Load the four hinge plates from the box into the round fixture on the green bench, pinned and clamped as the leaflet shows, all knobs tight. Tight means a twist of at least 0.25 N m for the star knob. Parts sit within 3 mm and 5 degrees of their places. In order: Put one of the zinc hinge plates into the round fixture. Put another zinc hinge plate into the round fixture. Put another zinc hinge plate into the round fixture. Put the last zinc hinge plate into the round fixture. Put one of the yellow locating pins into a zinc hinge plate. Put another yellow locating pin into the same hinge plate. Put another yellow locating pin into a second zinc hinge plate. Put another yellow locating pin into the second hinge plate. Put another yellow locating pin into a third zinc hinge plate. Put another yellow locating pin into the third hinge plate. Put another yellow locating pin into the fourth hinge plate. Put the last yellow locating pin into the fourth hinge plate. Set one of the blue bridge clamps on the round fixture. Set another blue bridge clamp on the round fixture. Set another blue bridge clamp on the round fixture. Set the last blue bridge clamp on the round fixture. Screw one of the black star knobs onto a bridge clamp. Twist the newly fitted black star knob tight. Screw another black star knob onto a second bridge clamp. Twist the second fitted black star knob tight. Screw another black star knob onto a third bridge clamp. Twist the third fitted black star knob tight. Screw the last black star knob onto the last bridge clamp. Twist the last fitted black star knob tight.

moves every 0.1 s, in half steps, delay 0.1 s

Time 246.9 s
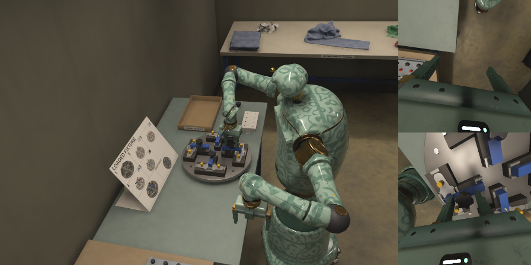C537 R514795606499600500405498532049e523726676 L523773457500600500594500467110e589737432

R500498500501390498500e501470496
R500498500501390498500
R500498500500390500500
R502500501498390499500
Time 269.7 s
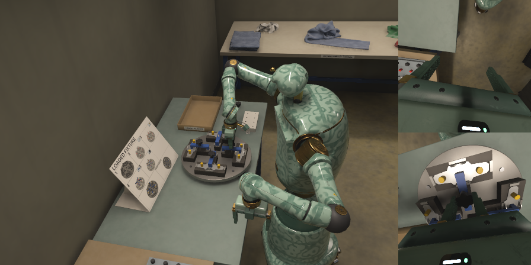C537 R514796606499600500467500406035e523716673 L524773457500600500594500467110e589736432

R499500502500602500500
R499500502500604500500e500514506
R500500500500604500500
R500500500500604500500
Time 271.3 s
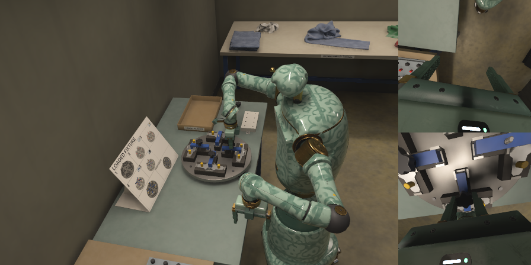C537 R513796606499600500528500596035e523734677 L523773457500600500594500467110e589737432

R502500501502600501500
R502500501502596501500
R502500501502590501500
R500500500500582500500
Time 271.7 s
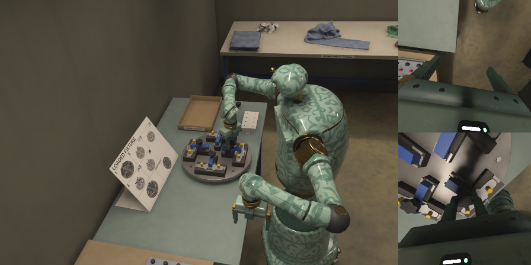C537 R513796606499600500585501552035e524739678 L523773457500600500594500467110e589737432

R500500500500570500500
R500500500500558500500
R500500500500542500500
R500500500500522500500
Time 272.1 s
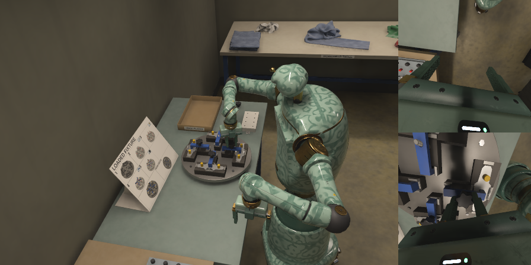C537 R513796606499600500600501508035e524743677 L524773457500600500594500467110e589737432

hold
hold
R500500500500504500514
hold
hold
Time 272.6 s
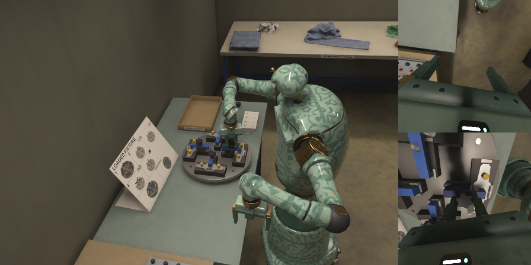C537 R513796606499600500600501504037e524744677 L524773457500600500594500467110e589737432

hold
R502496501
R503478505500498500500
R503460518500494500500
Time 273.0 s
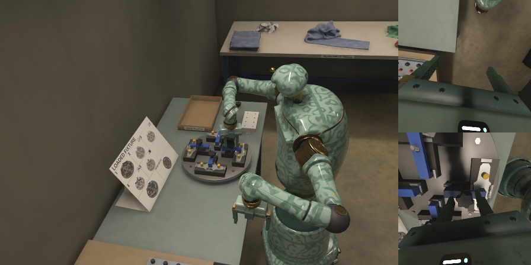C537 R513796606499600500600501502049e524744677 L524773457500600500594500467110e589737432

R506464552500482500500
R514480585500472500508
R517494602500466500500
R517502604500464500500
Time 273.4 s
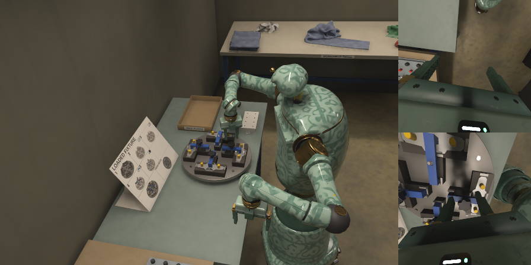C537 R515789616499600500599501514056e532739687 L523773457500600500594500467110e589737432

R515506602501464498500
R514508597501462498500
R513510595500462500500
R513510593502464501500
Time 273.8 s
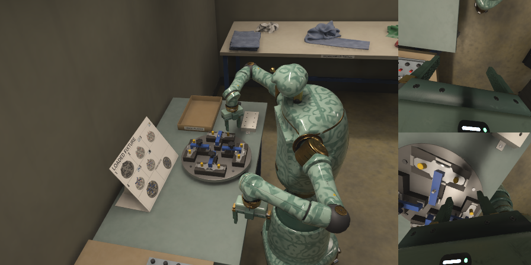C537 R518790638499600499591501541057e553737702 L524773457500600500594500467110e589737432

R514510591502464501500
R515510589502462501500
R513512589500462500500
R513512587500464500500
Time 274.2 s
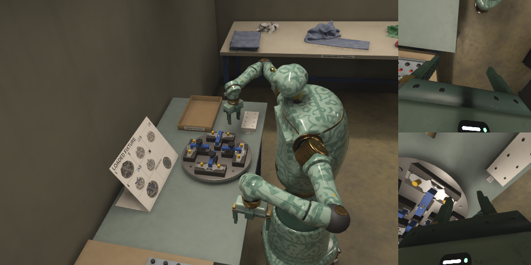C537 R521793658499600499576501565057e574736709 L524773457500600500594500467110e589737432

R513512587502464501500
R513512587502462501500
R513512587502462501500e551506502
R512512584502464501500e545502496
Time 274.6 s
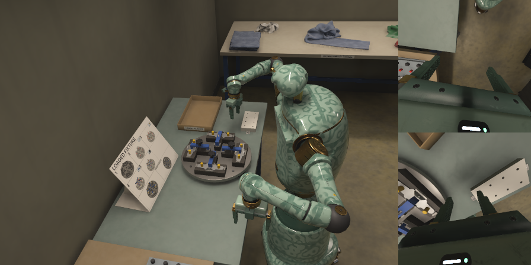C537 R524796676499600499556501583057e589735710 L524773457500600500594500467110e589737432

R512514584500464500500e534500497
R513514587501464498500
R515514589502462501500
R516516592502462501500
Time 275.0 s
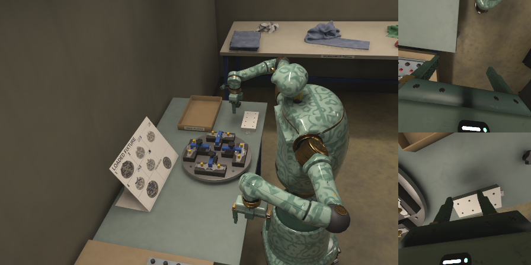C537 R526798695500600499531501595057e597735709 L524773457500600500594500467110e589737432

R513514593502464501500
R513516595502464501500
R514518597500462500500e500502500
R516518600500462500500e491506502
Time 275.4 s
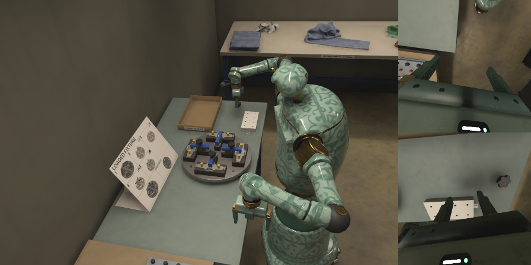C537 R529802715500600499504501600057e600734709 L524773457500600500594500467110e589737432

R514518597502466501500
R512518591502470499500
R510516569502476499500
R504512545502486501500
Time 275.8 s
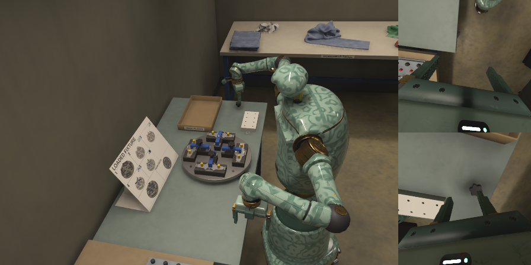C537 R532806736500600499478501598057e597734709 L524773457500600500594500467110e589737432

R502506521502494501500
R500502506502498501500
hold
hold
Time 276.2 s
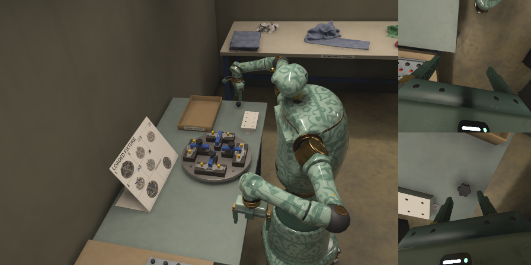C537 R533808742500600500472500596057e595735709 L524773457500600500594500467110e589737432

R499514498500498500500
R499532498
R501544498
R500546500
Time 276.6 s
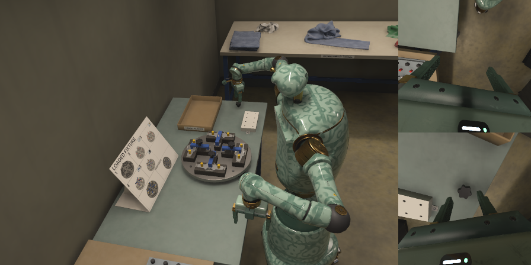C537 R532812742500600500471500596057e594735709 L524773457500600500594500467110e589737432

R500540500
R500530500
R502516501
R502504501500500500460
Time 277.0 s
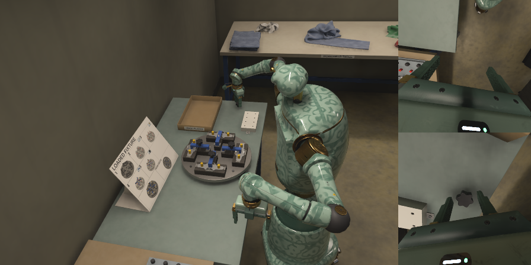C537 R532820742500600500471500596057e590736710 L524773457500600500594500467110e589737432

R500498500500500500460
R500498500500500500460
R500500500500500500490
R501498498500498500490
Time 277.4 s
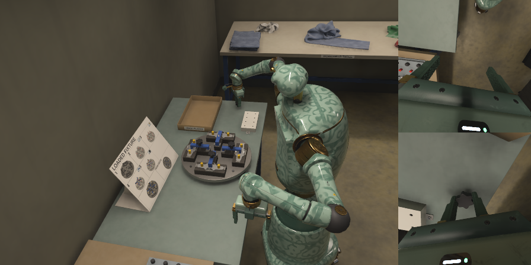C537 R532821742500600500471500596035e590736710 L524773457500600500594500467110e589737432

R497486489500492500490
R492472475500484500500
R484464446500468500500
R475464420498452499500e519498499
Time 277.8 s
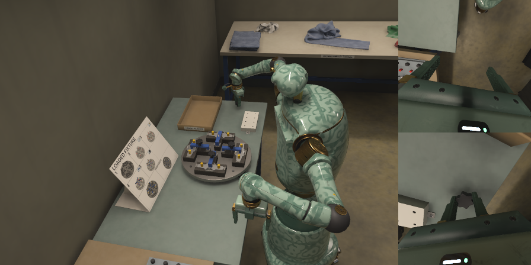C537 R531818739500600500465500594035e592736710 L524773457500600499594500467110e589737432

R469466408498442499500e511502499
R468466406498436499500
R469468404498432499500
R469470402496430499500
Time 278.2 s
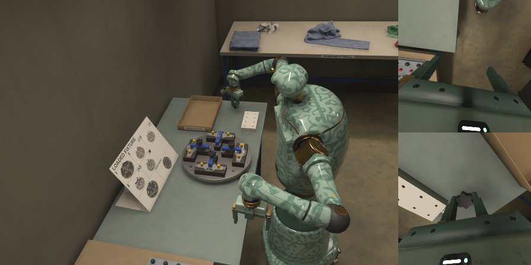C537 R526811721500600501431499572035e594735709 L524773457500600499594500467110e589737432

R467472402496428499500
R467472402496426499500
R469472402498424499500
R469472402498424499500
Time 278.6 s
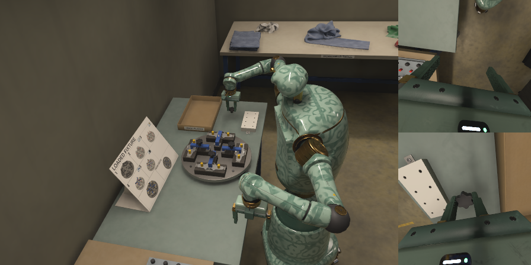C537 R519804700500600500403500526035e589735710 L524773457500600499594500467110e589737432

R467472402498424499500
R467474403498424499500
R467476402498424499500
R469476404498426499500e425506487
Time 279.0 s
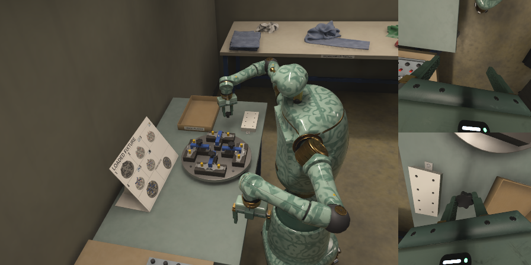C537 R512798679500600500405500469035e578736709 L524773457500600499594500467110e589737432

R469476402498428499500e417500479
R469476402498430499500
R469480402498434499500
R467480403498436499500
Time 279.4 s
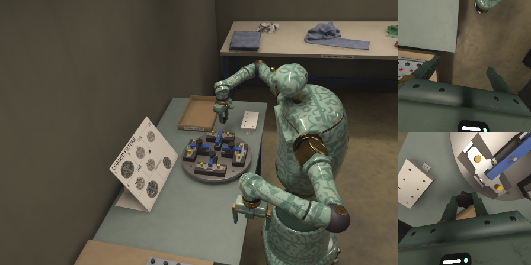C537 R506793658500600500435500424035e560737705 L524773457500600499594500467110e589737432

R468484406498440499500
R473488411498448501500
R481498434499462502500
R488506459499476502500
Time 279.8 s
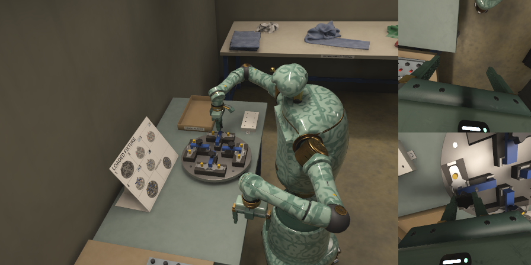C537 R499790638501600500474500403035e542737696 L523773457500600499594500467110e589737432

R495506482
hold
R500498500500500500500
hold
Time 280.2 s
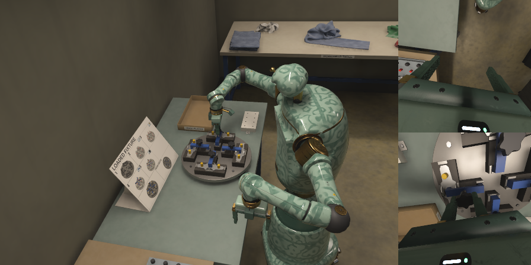C537 R497791632500600500485500401035e538737692 L523773457500600500594500467110e589737432

hold
R502500501
R504500501499500502500
R504506501
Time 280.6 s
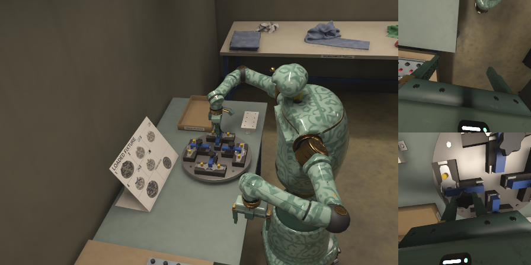C537 R497791632500600500485500401035e538737692 L523773457500600500594500467110e589737432

R502514501
R502518501
R500516500
R500510500
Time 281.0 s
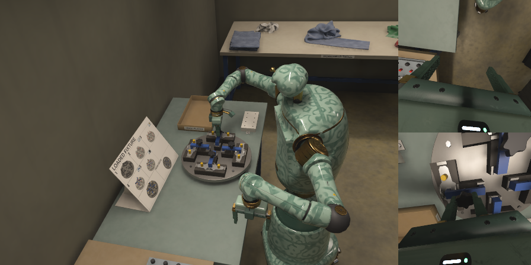C537 R497794632499600500485500401035e538738693 L523773457500600500594500467110e589737432

hold
hold
R499504502500536500500
R500504500500576500500
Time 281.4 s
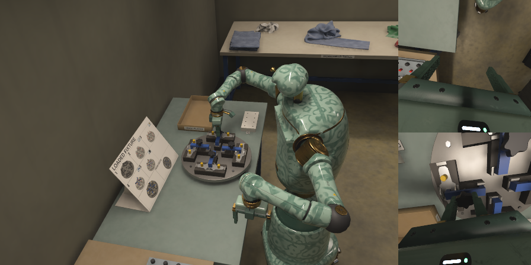C537 R498794632499600500482500402035e538739693 L524773457500600500594500467110e589737432

R500504500500598500500
R499504502499606502500
R499504502499610502500
R499504502500612500500
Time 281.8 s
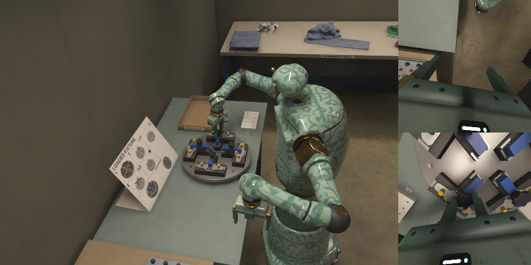C537 R497794632499600500421499439035e538741693 L524773457500600500594500467110e589737432

R499504502500614500500
R499504502499614502500
R499504502499612502500
R501504502500612500500
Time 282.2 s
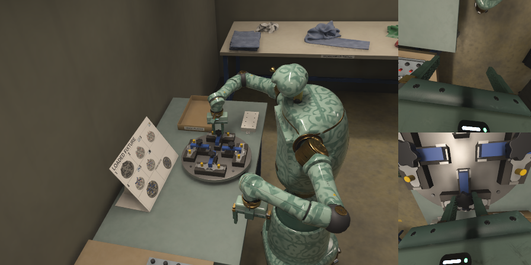C537 R497794632499600499402499517035e539745692 L524773457500600500594500467110e589737432

R501504502500612500500
R501504502500612500500
R501504502500612500500
R501504502500614500500
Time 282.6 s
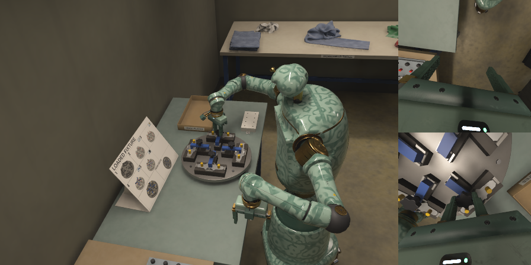C537 R497794632499600499446500584035e539749692 L523773457500600500594500467110e589737432

R504504501500614500500e502532492
R504502501502612501500
R504502501500612500500e502512499
R504502501500612500500e500500500
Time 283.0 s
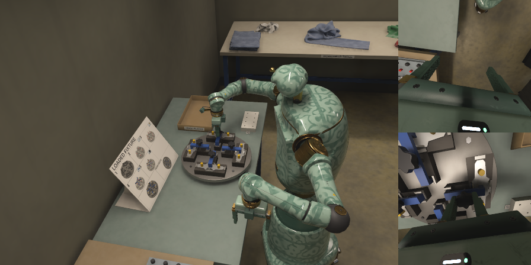C537 R497794633499600499526501596035e539755690 L523773457500600500594500467110e589737432

R504502501500612500500e500496500
R502502499500612500500
R502502499500612500500e499504498
R502502499500612500500e498498499
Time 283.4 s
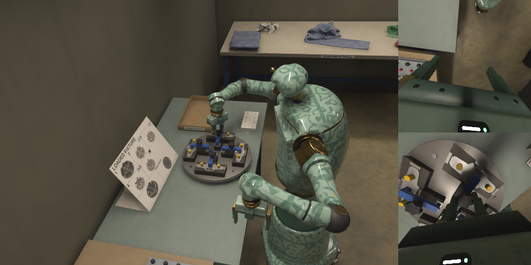C537 R497794633499600500589501545035e539755690 L524773457500600500594500467110e589737432

R502502499500612500500e498496499
R501502498500612500500e500500500
R501502498500604500500e500500500
R501502498500588500500
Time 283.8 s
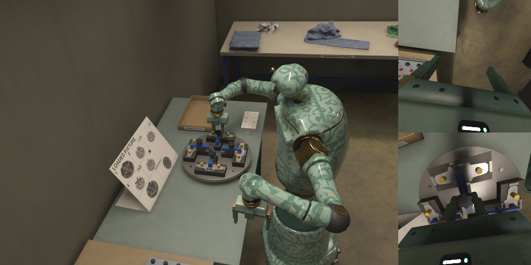C537 R497794633499600500594501466035e539755690 L524773457500600500594500467110e589737432

R501502498500552500500
R501502498500520500500
hold
hold
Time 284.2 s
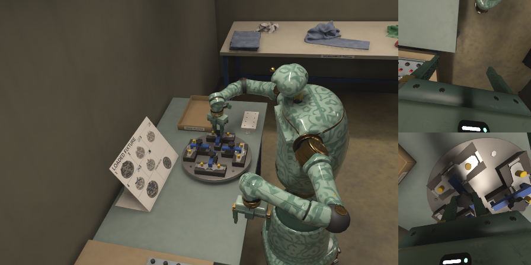C537 R497794633499600500578501437035e539756690 L524773457500600500594500467110e589737432

R499502498500500500514
hold
hold
hold
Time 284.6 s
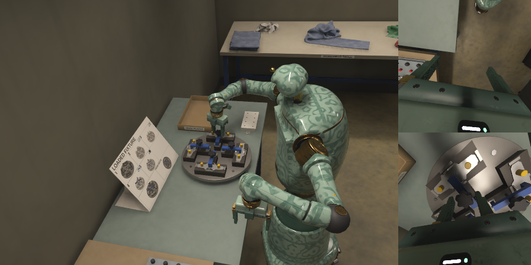C537 R497795632499600500578501437049e539756690 L523773457500600500594500467110e589737432

R502498501500494500500
R502500501500462500500
R500500500500428500500
R500498500500406500500
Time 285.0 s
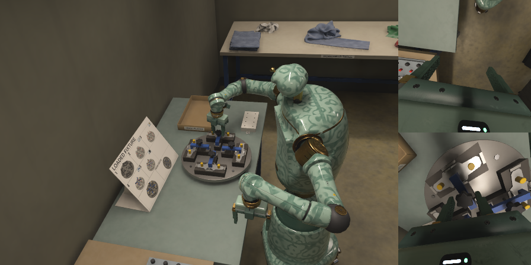C537 R497795632499600500589501454049e539755690 L523773457500600500594500467110e589737432

R501498502500394500500
R501500502500390500500
R502500501500390500500
R500498500500390500500
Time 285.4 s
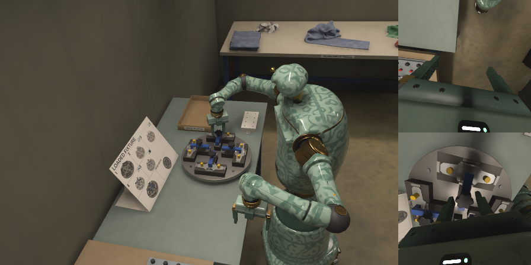C537 R497795633499600500595501530049e539750692 L524773457500600500594500467110e589737432

R500498500500390500500
R500498500500390500500
R502498501500390500500
R500500500500388500500
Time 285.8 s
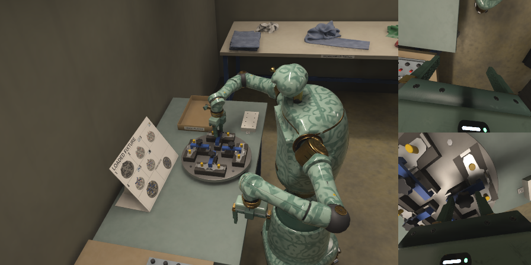C537 R497795633498600500542501591049e539746692 L524773457500600500594500467110e589737432

R500500500500388500500
R502498501500390500500
R502498501500390500500
R500498500500390500500
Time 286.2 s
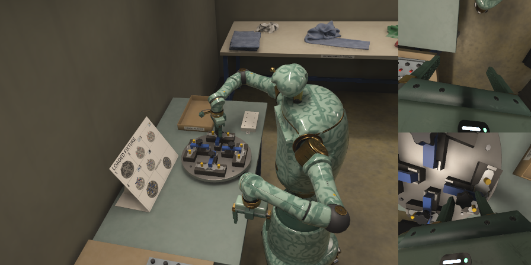C537 R497795633498600500462500592049e539742693 L523773457500600500594500467110e589737432

R500500500500390500500
R500500500500388500500
R502498501500388500500
R502498501500390500500
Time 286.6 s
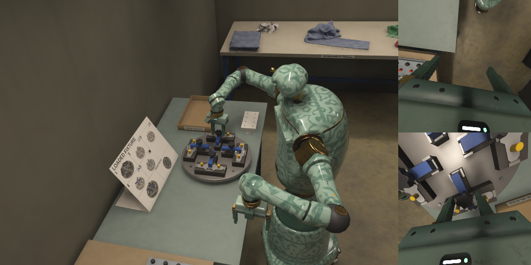C537 R497795633498600500406499533049e538738693 L523773457500600500594500467110e589737432

R500500500500390500500
R500500500500390500500
R500498500500390500500
R502498501501390498500
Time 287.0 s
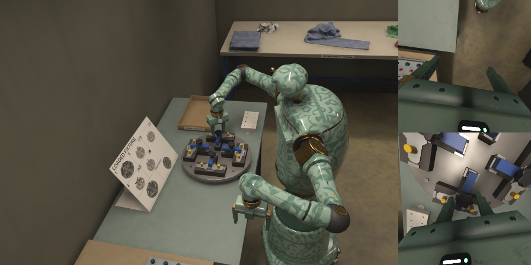C537 R497795633499600499412499453049e538735693 L523773457500600500594500467110e589737432

R502500501501390498500
R500500500500398500500
R500498500500414500500
R502498501500448500500
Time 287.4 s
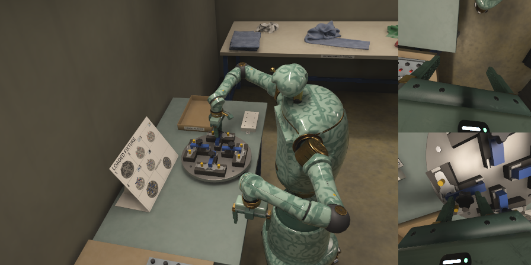C537 R497795633499600500470499405049e538732692 L523773457500600500594500467110e589737432

R500498500500482500500
R500500500
R500500500500500500460
R502500501500500500460
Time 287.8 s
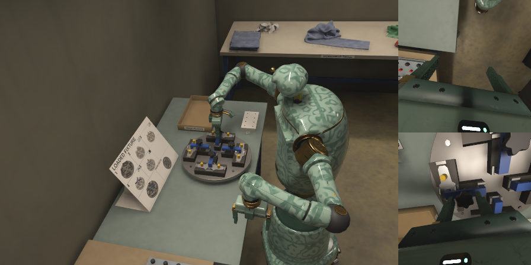C537 R497795633499600500485500401049e538731692 L523773457500600500594500467110e589737432

R502498501500500500460
R502498501500502500490
R502498501500508500490
R502498501500536500490
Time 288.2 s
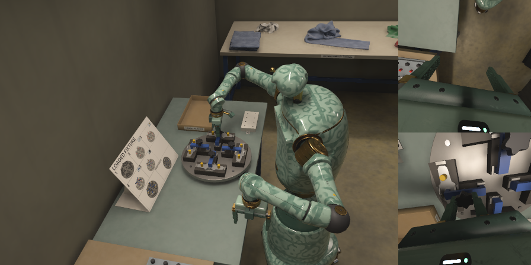C537 R497795632499600500484500401035e538731692 L523773457500600500594500467110e589737432

R502498501500570500500
R502498501500596500500
R502498501500606500500
R502498501500610500500
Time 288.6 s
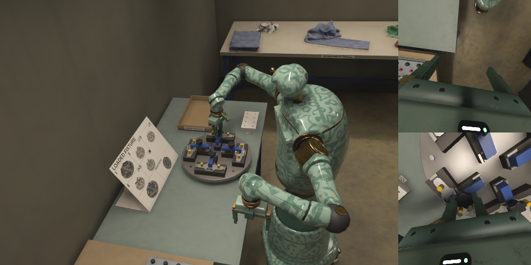C537 R497795632499600500435499424035e538733692 L523773457500600500594500467110e589737432

R502498501500612500500
R502498501500610500500
R500498500500612500500e500508500
R500498500500612500500
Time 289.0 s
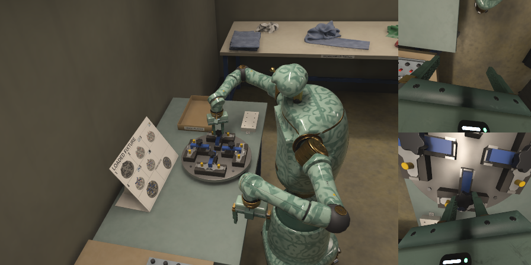C537 R497795633499600499400499497035e538736693 L523773457500600500594500467110e589737432

R500498500500610500500
R500498500500610500500
R500498500500610500500
R500498500500610500500
